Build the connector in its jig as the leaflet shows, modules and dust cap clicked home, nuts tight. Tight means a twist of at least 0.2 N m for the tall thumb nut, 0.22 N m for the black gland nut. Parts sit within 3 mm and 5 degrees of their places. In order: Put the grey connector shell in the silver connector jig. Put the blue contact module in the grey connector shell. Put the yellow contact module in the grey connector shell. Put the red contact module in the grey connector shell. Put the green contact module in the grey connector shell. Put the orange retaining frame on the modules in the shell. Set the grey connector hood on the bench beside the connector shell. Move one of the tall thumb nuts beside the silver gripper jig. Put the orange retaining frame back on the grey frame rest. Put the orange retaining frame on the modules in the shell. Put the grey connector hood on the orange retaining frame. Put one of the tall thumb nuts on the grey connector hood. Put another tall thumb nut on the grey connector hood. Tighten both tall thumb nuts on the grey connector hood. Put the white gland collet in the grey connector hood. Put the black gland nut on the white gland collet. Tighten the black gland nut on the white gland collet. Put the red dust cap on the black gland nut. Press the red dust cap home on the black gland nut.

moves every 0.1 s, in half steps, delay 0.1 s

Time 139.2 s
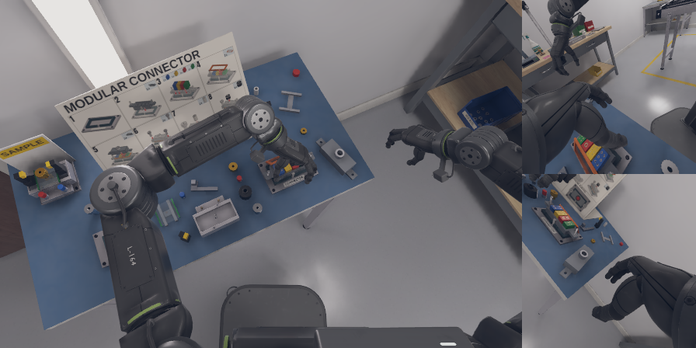C569 R593683338500600500434500575052t513507604i520572605m505572605r492534556l482533551e648622261 L524681318501592461400500496060t513497604i519425605m505424605r492466556l482467550e441644290

B536444576
B534447572
B531451566
B527455560
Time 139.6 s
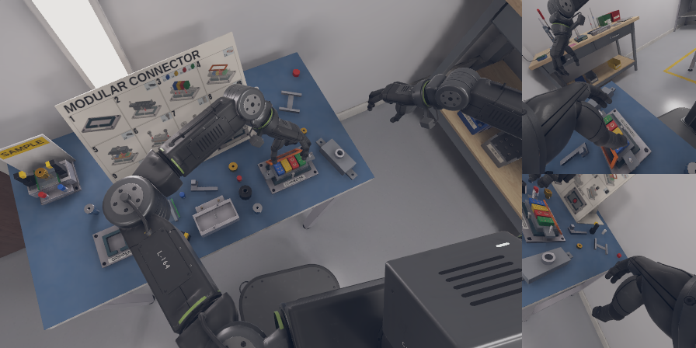C569 R584683367500600500418500558052t513507604i520572605m505572605r492534556l482533551e656622304 L522682331510592462404500474060t513497604i519425605m505424605r492466556l482467550e448644285

B523461552
B519468543
B515475533
B510483522
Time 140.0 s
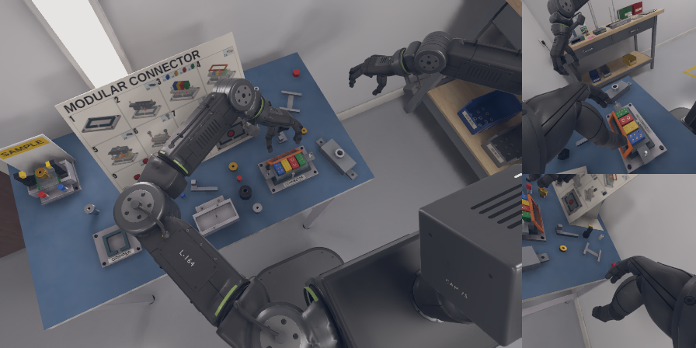C569 R575683385500600500410500544052t513507604i520572605m505572605r492534556l482533551e655622335 L518682340516592464409500459060t513497604i519425605m505424605r492466556l482467550e452644282

B505491511
hold
hold
hold
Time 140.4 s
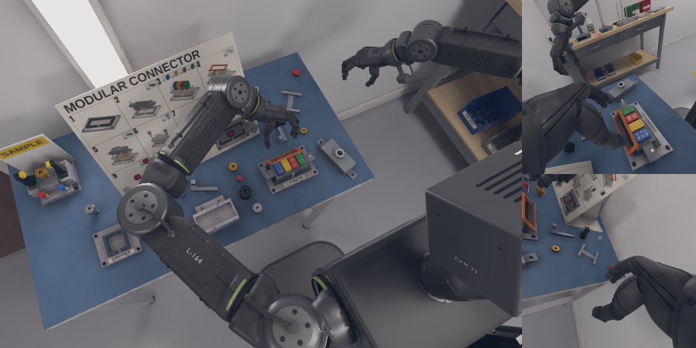C569 R571683390500600500408500540052t513507604i520572605m505572605r492534556l482533551e655622343 L517682342518592465411500455060t513497604i519425605m505424605r492466556l482467550e454644282

hold
hold
Lt500501500i500497500m500499500
Lt500510499i500487497m500493499r499499504l500501501
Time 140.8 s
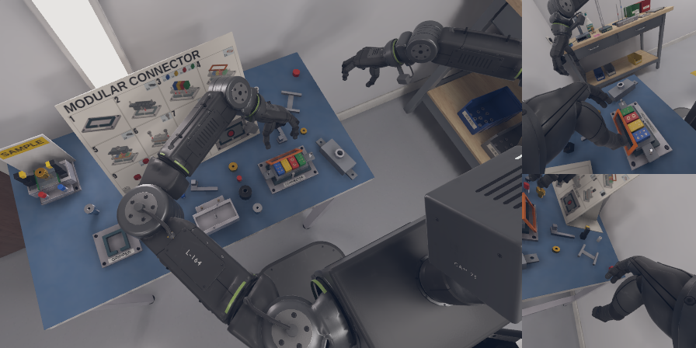C569 R571683390500600500408500540052t513507604i520572605m505572605r492534556l482533551e654622343 L517682342518592465411500455060t513497604i519425605m505424605r492466556l482467550e454644282

Lt499522495i499476491m499484496r498490527l500500516
Lt500529487i498474488m498475491r497459541l497480535
Lt499524486i498478488m498475489r497428527l493444530
Li499487492r498438508l489430504
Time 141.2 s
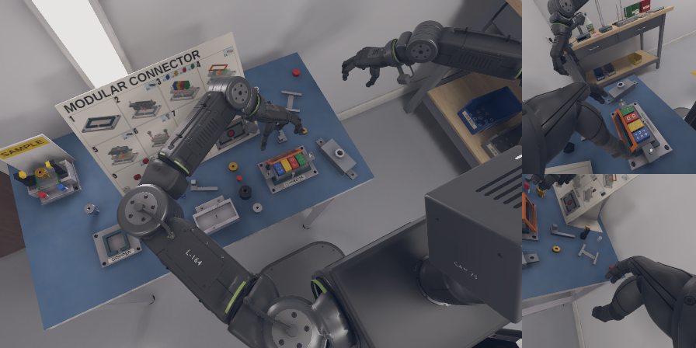C569 R571683390500600500408500540052t513507604i520572605m505572605r492534556l482533551e655622343 L517681342518592465411500455081t512517600i519403598m505409602r490457583l482467568e454644282

Lt501506494m500489493r501465494l493449488
Lt501502497i500498498r501486493l499477485
Lt501500499i500501501m500499499r501494497l503495495
L503508497t500496504i500506505m500505504r501502503l504503503
